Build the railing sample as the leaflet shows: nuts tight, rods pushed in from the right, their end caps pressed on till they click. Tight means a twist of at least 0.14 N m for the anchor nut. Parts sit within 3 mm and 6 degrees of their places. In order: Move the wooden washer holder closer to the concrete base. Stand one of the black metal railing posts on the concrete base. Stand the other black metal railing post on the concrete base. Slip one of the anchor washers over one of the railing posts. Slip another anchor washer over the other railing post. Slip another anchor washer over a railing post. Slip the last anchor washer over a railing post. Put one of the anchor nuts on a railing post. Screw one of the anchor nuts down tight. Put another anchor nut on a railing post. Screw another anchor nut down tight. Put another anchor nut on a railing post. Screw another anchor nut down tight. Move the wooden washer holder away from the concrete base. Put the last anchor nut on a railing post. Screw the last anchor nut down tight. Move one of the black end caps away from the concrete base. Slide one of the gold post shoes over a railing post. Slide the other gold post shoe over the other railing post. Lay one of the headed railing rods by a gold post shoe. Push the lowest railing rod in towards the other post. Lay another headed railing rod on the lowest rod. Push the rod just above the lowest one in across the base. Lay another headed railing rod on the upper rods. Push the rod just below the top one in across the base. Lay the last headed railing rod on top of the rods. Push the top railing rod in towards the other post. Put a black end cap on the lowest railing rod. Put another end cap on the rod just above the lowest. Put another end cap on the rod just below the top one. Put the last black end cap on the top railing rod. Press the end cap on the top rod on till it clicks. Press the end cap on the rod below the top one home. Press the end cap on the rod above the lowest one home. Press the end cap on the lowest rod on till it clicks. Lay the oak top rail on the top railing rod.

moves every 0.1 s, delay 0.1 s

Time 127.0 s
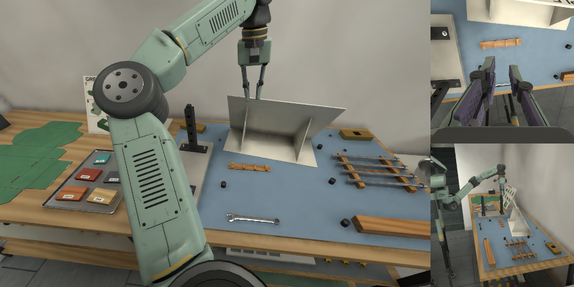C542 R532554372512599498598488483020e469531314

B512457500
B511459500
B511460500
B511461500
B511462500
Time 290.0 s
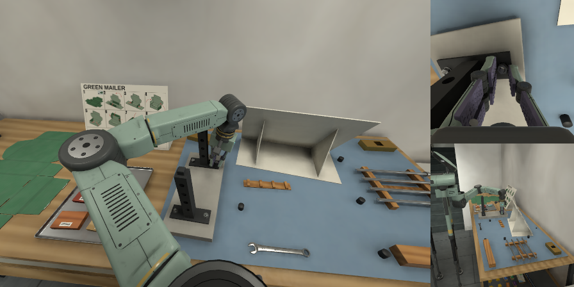C542 R504621361482598503596518477017e441561308

R502500500510445499500
R502500501510446498500
R502500501510447498500
R502500501510446498500
R501500502510446498500
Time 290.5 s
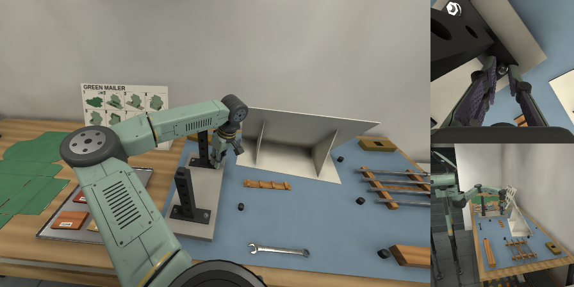C542 R506621362482598503567510573017e442559309

R500500502510446498500
R500500502510446499500
R500500502510446499500
R500500502510446498500
R499500502510447498500e500498499
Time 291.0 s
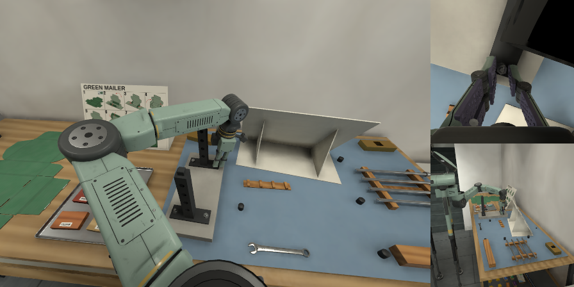C542 R506621363482598503472492596017e443555309

R499499501510445498500
R499499501510446498500
R498500501510446499500
R498500501510446499500
R498499500510447498500
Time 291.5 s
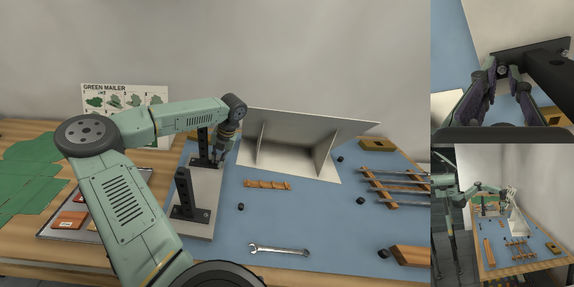C542 R505621363482598503404481522017e444552308

R498500499509451498500
R499500499506468499500
R500500500
R500500500500498500500
R500500500500500500495
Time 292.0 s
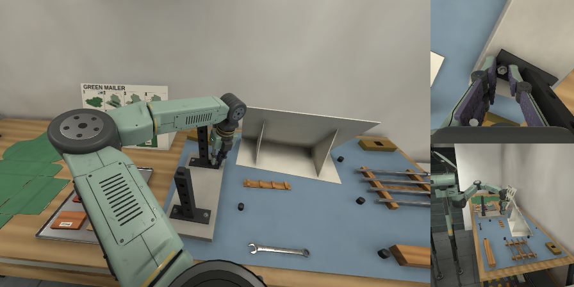C542 R504621363482598503408484464017e444548307

hold
hold
R499500500500500500497
R500500500499504500500
R500500501496523501500
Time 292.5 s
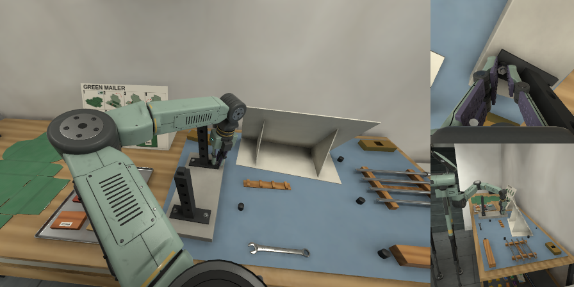C542 R504621363482598503408484464013e444548307

R501500501492543502500
R502500500490553502500
R502500500490554502500
R502500500490554501500
R501500499490554501500
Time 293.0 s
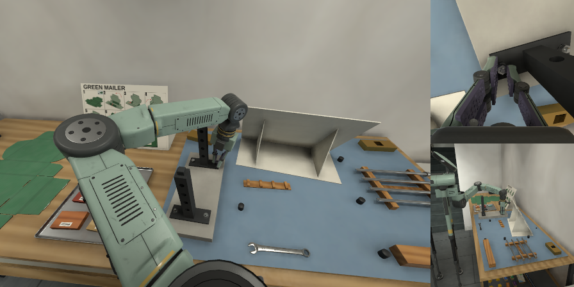C542 R505621363482598503414483548013e444551308

R501499499490554502500
R501499499490554502496
R501499498490553501509e497510501
R500500498490554501500
R500500498490555502500
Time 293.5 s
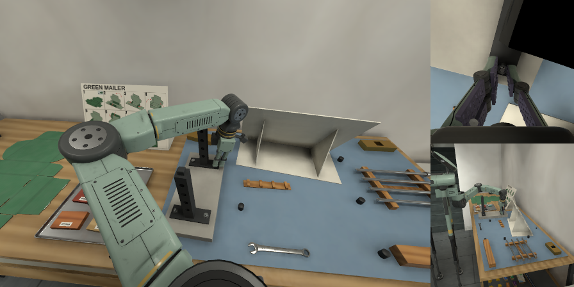C542 R506621362482598503497497600013e443556309

R499500498490555502500
R499500498490554502500
R499500499490554502500
R498500499490553502500
R498500499489554501500
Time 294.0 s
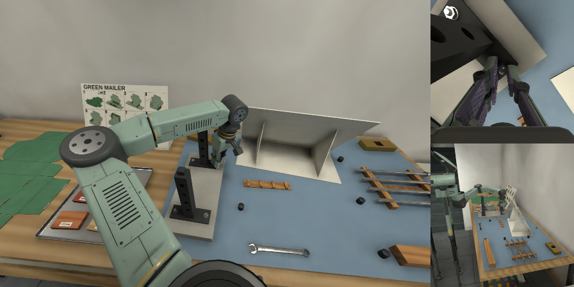C542 R505621362482598503584514552013e442559309

R498500499489554502500
R498500500490555502500
R498500500490554502500
R498500501491550502500
R499500500494532501500
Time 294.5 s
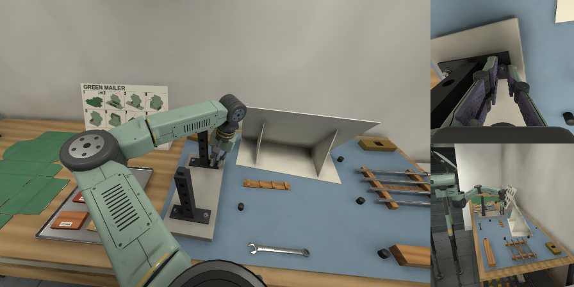C542 R504621361482598503587517453013e441561308

R499501500499507500510
R500501500504479500504e501501501
R501501499508457499500
R503500499510447498500
R502500500510446498500
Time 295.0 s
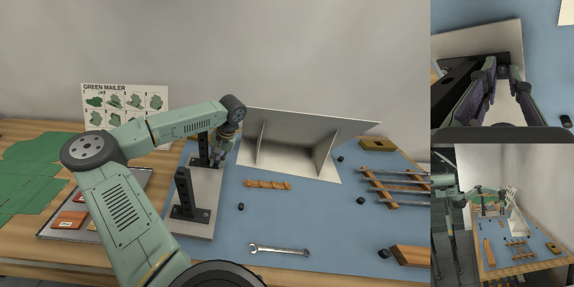C542 R504621361482598503596518477017e441562308

R502500501510446498500
R502500501510446498500
R502500501509446498500
R501500501510445498500
R501500502510446499500e502497501
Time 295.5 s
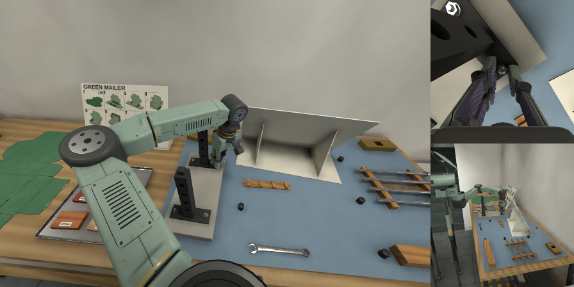C542 R505621362482598503575512565017e442558309

R501500502510445499500
R500500502510446498500
R500500502510445498500
R500500502510445498500
R500500502510446498500
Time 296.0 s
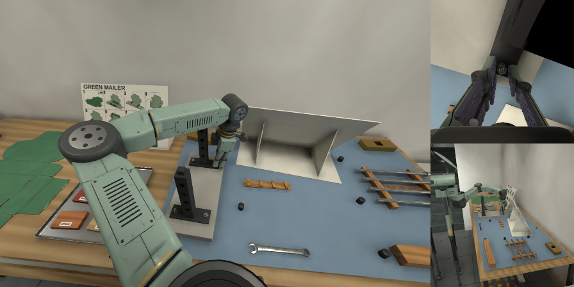C542 R506621363482598503471492595017e443556309

R498499501510447499500
R498499501510446499500
R498500501510447498500e500495498
R498500501510446498500
R498500500510445498500
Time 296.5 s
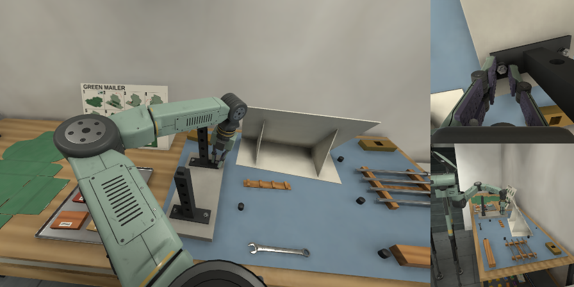C542 R505621363482598503404482522017e444552308

R499499500509450499500
R499500499506468499500
hold
hold
hold
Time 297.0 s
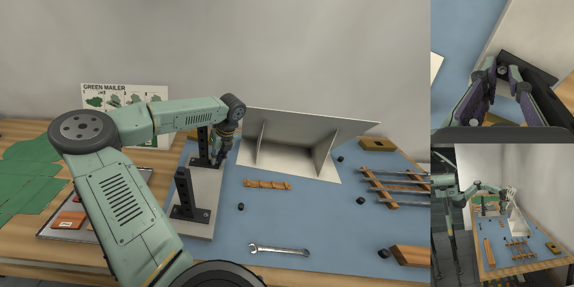C542 R504621363482598503408485464017e444549307

R500500500500500500495
hold
hold
hold
R500500500498513501497
R501500501494534502500
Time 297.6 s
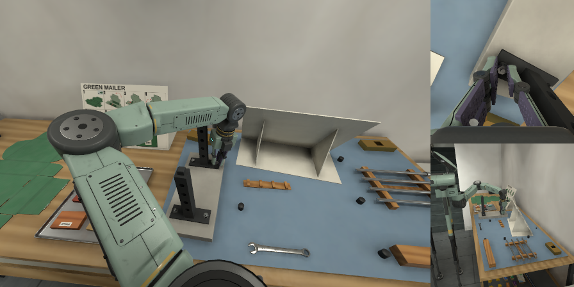C542 R504621363482598503408485464013e444549307

R502500500491549502496
R502500500490553501509
R502500500490554502500
R501500499490554502500e499510503
R501500499490555502500
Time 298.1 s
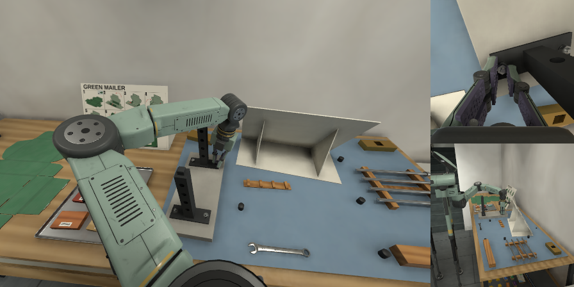C542 R505621363482598503413483547013e444552308

R501500499490554502500
R501500498490554502500
R500500498490555502500
R500500498489554502500
R500500498489554502500
